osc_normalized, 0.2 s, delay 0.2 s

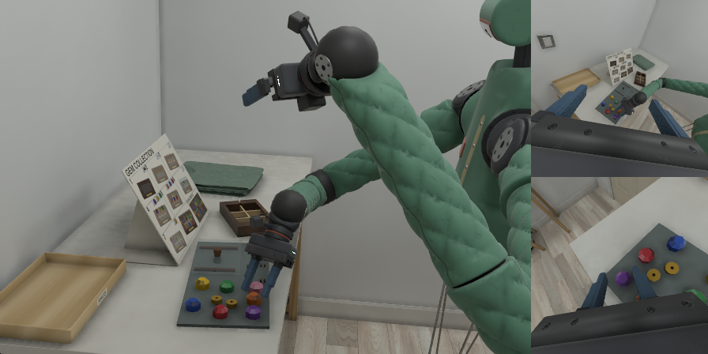R 632 236 77, 29 58 -76, 89 -45 0, 44. L 572 468 568, 50 -76 -41, -83 -56 2, 110. Base. Camera 478 1511 758, 10 -95 -30, -99 -12 3

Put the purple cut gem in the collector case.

[-0.002, 0.000, -0.016, -0.001, 0.004, -0.053, 0.20, 0.000, 0.000, 0.000, 0.000, 0.000, 0.000, -1.00, 0.000, 0.000, 0.000]
